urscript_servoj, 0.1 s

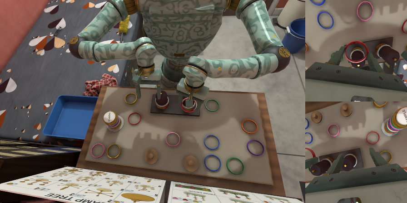R joints 93 37 -83 126 98 -115 -56, 480 -118 157, 41 1 -91, 1 -100 -1, 78. L joints 88 23 -74 101 117 -122 -85, 503 60 147, 9 -4 -99, -38 -92 0, 68. Torso joints 244. Base. Camera 829 23 785, -45 -17 -88, -13 98 -12
servoj([1.6177, 0.6469, -1.4515, 2.2051, 1.7164, -2.0029, -0.9731]) # right
rq_move(74) # right
servoj([1.5339, 0.3940, -1.2950, 1.7693, 2.0343, -2.1360, -1.4899]) # left
rq_move(97) # left
set_torso([0.244])
set_base([0.000, 0.000, 0.0000])

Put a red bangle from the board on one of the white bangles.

servoj([1.5553, 0.7025, -1.4548, 2.1364, 1.6335, -1.9944, -0.9435]) # right
servoj([1.6164, 0.4279, -1.3614, 1.9147, 2.1166, -2.1196, -1.2277]) # left
rq_move(111) # left
set_base([0.000, 0.000, 0.0003])
